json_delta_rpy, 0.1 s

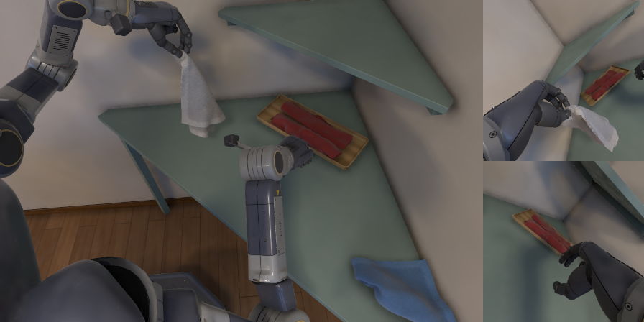R 553 -133 143, 17 2 -99, 98 9 17, 40, tips 15 19 124, 24 74 125, 6 74 125, -10 40 66, -22 39 60. L 505 162 383, 24 -5 -97, -95 19 -24, 0, tips 17 -42 124, 24 -59 124, 5 -53 126, -10 -43 56, -22 -42 51. Base. Camera 158 -360 776, 42 42 -81, 66 -75 -5

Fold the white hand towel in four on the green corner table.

{"right": {"grip": 0.42}, "left": {"position": {"x": 0.4, "y": -5.4, "z": 2.5}, "rotation": {"roll": 0.1, "pitch": -0.1, "yaw": -0.7}}}
